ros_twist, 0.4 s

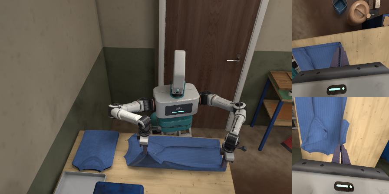R 455 -296 194, 1 -1 -100, 97 -24 1, 5. L 561 198 77, 0 0 -100, 97 -24 0, 5. Base. Camera 1373 -398 1387, -77 10 -63, 15 99 -3

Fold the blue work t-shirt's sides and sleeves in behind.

right_twist: {linear: {x: -0.052, y: 0.012, z: 0.003}, angular: {x: 0.00, y: 0.00, z: 0.00}}
right_gripper: {position: 0.007}
left_twist: {linear: {x: -0.017, y: 0.005, z: 0.003}, angular: {x: 0.00, y: 0.00, z: 0.00}}
left_gripper: {position: 0.007}
cmd_vel: {linear: {x: 0.000, y: 0.000}, angular: {z: 0.000}}
